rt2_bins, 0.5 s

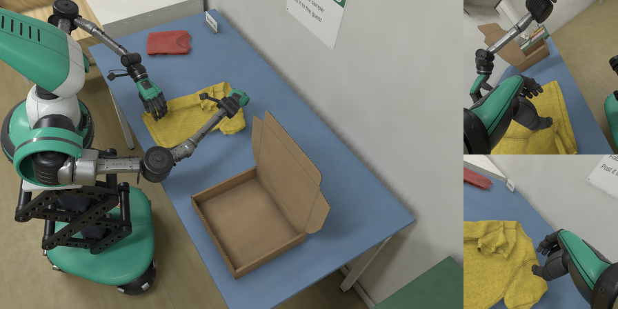R 663 118 83, 4 31 -95, 56 78 27, 30, tips 15 24 125, 21 69 125, 4 70 125, -13 70 121, -28 72 109. L 340 144 81, 6 -26 -96, -44 86 -26, 60, tips 15 -9 125, 21 -85 126, 4 -84 125, -13 -85 122, -28 -87 110. Base. Camera 417 -942 1194, 14 59 -80, 98 -21 1

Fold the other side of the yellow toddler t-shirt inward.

0 128 128 128 128 128 128 175 128 128 128 128 128 128 128 128 128 128 128 128 128 128 128 136 98 133 148 134 128 96 128 128 128 128 128 128 128 128 128 128 128 128 128 128 128 128 128 128
